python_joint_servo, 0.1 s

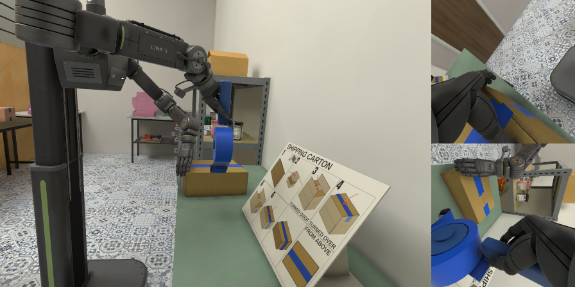R joints 54 77 -62 118 87 -36 -73, 509 -258 1112, 70 -6 -72, -1 99 -10, 16, tips 15 21 105, 16 50 105, 1 48 103, -11 46 100, -24 38 88. L joints 44 26 -82 89 69 -53 -47, 388 0 848, 6 11 -99, 23 97 12, 81, tips 11 32 88, 18 -110 90, 3 -111 91, -8 -112 87, -26 -106 69. Torso joints 863. Base. Camera 397 -970 1165, 12 97 -20, 99 -11 6
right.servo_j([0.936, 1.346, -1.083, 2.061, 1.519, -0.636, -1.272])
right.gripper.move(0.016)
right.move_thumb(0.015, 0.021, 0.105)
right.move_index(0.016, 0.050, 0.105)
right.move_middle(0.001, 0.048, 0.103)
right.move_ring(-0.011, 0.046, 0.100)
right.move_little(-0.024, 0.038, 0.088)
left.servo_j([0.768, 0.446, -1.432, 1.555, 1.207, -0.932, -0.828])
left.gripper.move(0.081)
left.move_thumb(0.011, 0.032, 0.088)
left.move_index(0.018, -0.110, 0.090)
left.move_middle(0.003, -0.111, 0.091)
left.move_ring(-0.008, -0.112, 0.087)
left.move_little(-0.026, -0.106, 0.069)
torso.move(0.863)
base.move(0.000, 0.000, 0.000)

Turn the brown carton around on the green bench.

right.servo_j([0.940, 1.344, -1.081, 2.058, 1.521, -0.644, -1.271])
right.gripper.move(0.001)
right.move_thumb(0.012, 0.047, 0.096)
right.move_index(0.016, 0.039, 0.101)
right.move_middle(0.005, 0.034, 0.095)
right.move_ring(-0.011, 0.044, 0.099)
right.move_little(-0.019, 0.036, 0.087)
left.servo_j([0.691, 0.333, -1.361, 1.500, 0.891, -0.856, -0.318])
left.move_thumb(0.013, 0.031, 0.089)
left.move_ring(-0.010, -0.111, 0.088)
left.move_little(-0.026, -0.106, 0.070)
torso.move(0.862)
